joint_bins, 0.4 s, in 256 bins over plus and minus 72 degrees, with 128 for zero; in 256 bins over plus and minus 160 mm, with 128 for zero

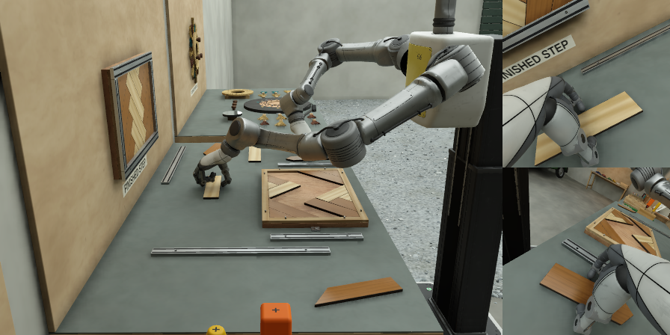R joints 61 71 -84 121 112 -47 -49, 434 -223 8, -21 -3 -98, -13 99 0, 33, tips 14 17 124, 16 84 125, 7 47 80, -11 43 71. L joints 56 27 -61 73 35 -55 66, 798 66 9, 0 -21 -98, -100 0 0, 33, tips 14 -17 124, 16 -84 125, 7 -47 80, -11 -44 71. Torso joints 744. Base. Camera 662 1563 579, 0 -95 -32, -100 0 -2

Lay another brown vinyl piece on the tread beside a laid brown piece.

128 128 128 128 128 128 128 63 128 132 126 129 122 127 128 128 128 128 128 128 128 128 128 128 128 128 128 61 129 124 126 129 133 127 128 128 128 128 128 128 128 128 128 128
